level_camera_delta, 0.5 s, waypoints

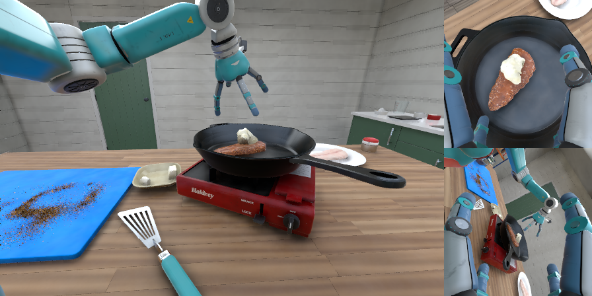R 223 -25 -9, -73 7 68, 63 -31 71, 126, tips 0 -73 123, 72 0 123, 0 72 123, -72 0 123. L 53 48 516, 32 86 39, 90 -41 17, 126, tips 0 72 123, 97 0 108, 0 -72 123, -92 0 112. Camera 1269, 0 34 94, 100 0 0

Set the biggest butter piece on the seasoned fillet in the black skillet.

R500500500500500500500 L453461447528497476500t500500500i500500500m500500500r497500497
